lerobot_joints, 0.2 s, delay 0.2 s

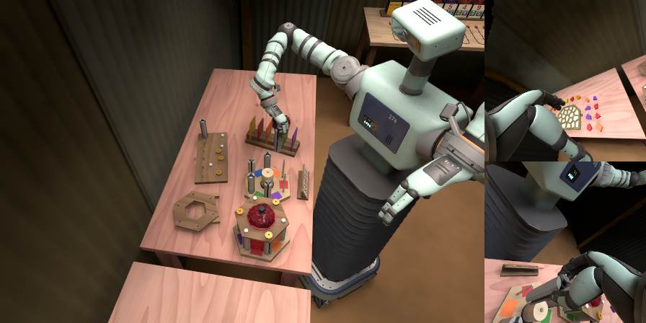R joints 52 94 -56 126 147 -71 -47, 300 -252 1156, 0 0 -100, -17 99 0, 22, tips 13 22 104, 21 56 105, 5 56 105. L joints 119 86 -68 86 140 -122 71, 422 342 1529, 0 0 -100, -100 0 0, 81, tips 13 10 103, 18 -89 104, 3 -90 105. Torso joints 412. Base. Camera 791 481 1987, -27 -60 -76, -90 44 -3
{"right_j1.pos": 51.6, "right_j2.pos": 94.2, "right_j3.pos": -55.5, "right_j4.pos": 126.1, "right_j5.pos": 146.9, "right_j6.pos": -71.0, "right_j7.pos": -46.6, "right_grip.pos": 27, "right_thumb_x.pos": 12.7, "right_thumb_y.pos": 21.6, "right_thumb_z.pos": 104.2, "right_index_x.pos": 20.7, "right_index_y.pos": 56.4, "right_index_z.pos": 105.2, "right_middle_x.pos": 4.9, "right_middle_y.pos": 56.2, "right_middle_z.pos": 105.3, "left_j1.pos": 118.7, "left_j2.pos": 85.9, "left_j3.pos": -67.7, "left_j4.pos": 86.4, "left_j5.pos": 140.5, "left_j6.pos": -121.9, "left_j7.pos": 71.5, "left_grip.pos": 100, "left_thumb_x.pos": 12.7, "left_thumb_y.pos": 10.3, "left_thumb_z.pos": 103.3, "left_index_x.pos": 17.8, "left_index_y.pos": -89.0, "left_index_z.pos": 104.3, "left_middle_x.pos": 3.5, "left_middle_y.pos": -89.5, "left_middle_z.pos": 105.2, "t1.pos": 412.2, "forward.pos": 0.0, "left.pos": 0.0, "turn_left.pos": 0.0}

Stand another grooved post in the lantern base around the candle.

{"right_j1.pos": 54.1, "right_j2.pos": 85.7, "right_j3.pos": -56.7, "right_j4.pos": 126.1, "right_j5.pos": 148.1, "right_j6.pos": -80.7, "right_j7.pos": -49.0, "right_grip.pos": 9, "right_thumb_x.pos": 14.5, "right_thumb_y.pos": 39.9, "right_thumb_z.pos": 99.3, "right_index_x.pos": 19.1, "right_index_y.pos": 48.6, "right_index_z.pos": 102.8, "right_middle_x.pos": 4.5, "right_middle_y.pos": 46.7, "right_middle_z.pos": 101.5, "left_j1.pos": 118.7, "left_j2.pos": 85.9, "left_j3.pos": -67.7, "left_j4.pos": 86.4, "left_j5.pos": 140.5, "left_j6.pos": -121.9, "left_j7.pos": 71.5, "left_grip.pos": 100, "left_thumb_x.pos": 12.7, "left_thumb_y.pos": 10.3, "left_thumb_z.pos": 103.3, "left_index_x.pos": 17.8, "left_index_y.pos": -89.0, "left_index_z.pos": 104.3, "left_middle_x.pos": 3.5, "left_middle_y.pos": -89.5, "left_middle_z.pos": 105.2, "t1.pos": 412.1, "forward.pos": -0.1, "left.pos": 0.1, "turn_left.pos": 0.0}
